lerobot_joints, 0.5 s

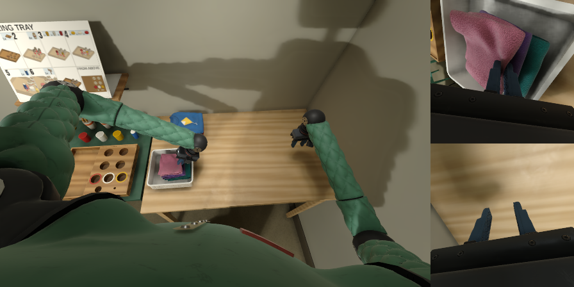R joints 18 29 -23 100 30 -104 5, 716 -307 914, 2 -7 -100, -34 94 -7, 39. L joints 65 46 -114 113 58 -93 -81, 493 299 855, -19 51 -84, 28 -79 -54, 8. Torso joints 932. Base. Camera 132 17 1678, 53 13 -84, 23 -97 0
{"right_j1.pos": 18.1, "right_j2.pos": 28.9, "right_j3.pos": -23.5, "right_j4.pos": 100.0, "right_j5.pos": 29.6, "right_j6.pos": -104.1, "right_j7.pos": 5.1, "right_grip.pos": 36, "left_j1.pos": 64.8, "left_j2.pos": 46.0, "left_j3.pos": -114.5, "left_j4.pos": 112.8, "left_j5.pos": 58.4, "left_j6.pos": -93.0, "left_j7.pos": -80.6, "left_grip.pos": 7, "t1.pos": 932.1, "forward.pos": 0.0, "left.pos": 0.0, "turn_left.pos": 0.0}

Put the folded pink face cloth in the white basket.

{"right_j1.pos": 18.1, "right_j2.pos": 28.9, "right_j3.pos": -23.5, "right_j4.pos": 100.0, "right_j5.pos": 29.7, "right_j6.pos": -104.1, "right_j7.pos": 5.1, "right_grip.pos": 36, "left_j1.pos": 64.7, "left_j2.pos": 45.6, "left_j3.pos": -114.4, "left_j4.pos": 112.4, "left_j5.pos": 58.4, "left_j6.pos": -93.0, "left_j7.pos": -80.7, "left_grip.pos": 4, "t1.pos": 932.0, "forward.pos": 0.0, "left.pos": 0.0, "turn_left.pos": 0.0}
